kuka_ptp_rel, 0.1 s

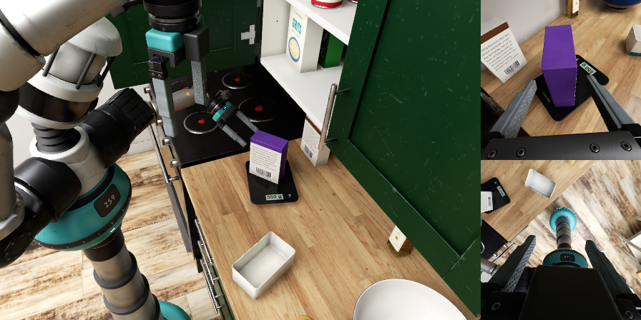R joints 163 -3 -122 56 -13 111 -128, 274 48 1547, 0 0 -100, 0 -100 0, 80. L joints -45 28 70 90 -75 68 -70, 178 560 1080, 84 -8 -53, -9 -100 0, 80. Torso joints 437. Camera 525 -325 1862, -29 67 -69, 92 40 1

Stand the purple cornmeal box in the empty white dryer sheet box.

R: PTP_REL {A1 -0.05, A2 -0.07, A3 -0.01, A4 -0.11, A5 -0.01, A6 0.03, A7 -0.01}
L: PTP_REL {A1 1.23, A2 0.51, A3 -1.68, A4 -0.49, A5 -0.85, A6 -1.14, A7 0.17}
